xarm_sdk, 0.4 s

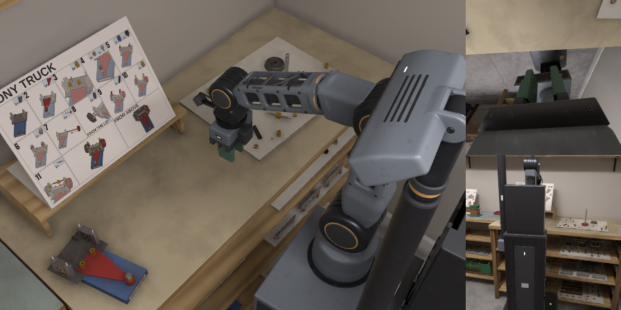R 372 0 239, 0 0 -100, 1 -100 0, 26. Base. Camera -97 687 1186, 37 -54 -76, -83 -56 0
arm.set_servo_cartesian([372.2, 0.3, 238.6, -180.0, 0.0, 0.4])
arm.set_gripper_position(239)
base.move(0.0, 0.0, 0.0)

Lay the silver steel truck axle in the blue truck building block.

arm.set_servo_cartesian([371.5, 1.1, 238.6, -180.0, 0.0, 0.4])
base.move(24.1, -1.0, -5.1)
